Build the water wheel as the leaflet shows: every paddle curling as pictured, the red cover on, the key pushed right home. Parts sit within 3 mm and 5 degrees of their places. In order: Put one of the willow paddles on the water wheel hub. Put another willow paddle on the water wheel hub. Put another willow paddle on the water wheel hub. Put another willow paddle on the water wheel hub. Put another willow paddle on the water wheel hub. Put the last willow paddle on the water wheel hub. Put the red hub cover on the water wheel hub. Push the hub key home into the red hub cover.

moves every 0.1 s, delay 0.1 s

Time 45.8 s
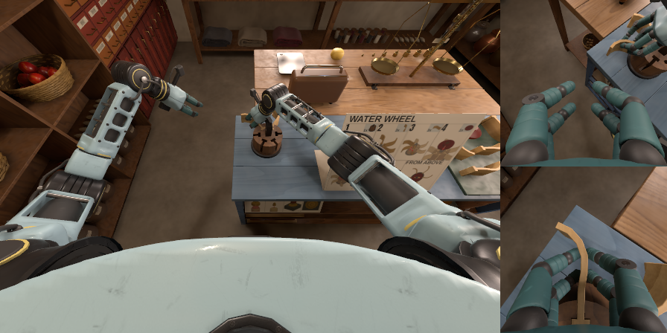C563 R508647382472589536581502558003t519490630i519510631m481509630r481490631e564589297 L451617371537582544576500435023t519520631i519481631m481480631r481520631e406594278

R501500499t500498500i500502500m500502500r500498500
Rt500496500i500503500m500504500r500496500
Rt500492500i500507500m500508500r500492500
Rt500491500i500508500m500508500r500492500
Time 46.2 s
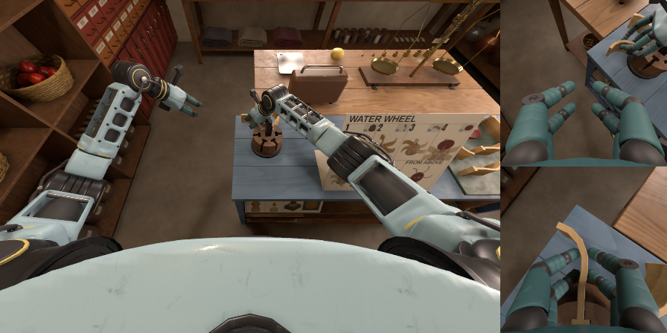C563 R508648382472589536581501558010t518487631i519513631m481513631r481486631e564589297 L451617371537582544576500435023t519520631i519481631m481480631r481520631e406594279

Rt500495500i500505500r500495500
R501499498
Rm500501500
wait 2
R501484499 L509494499
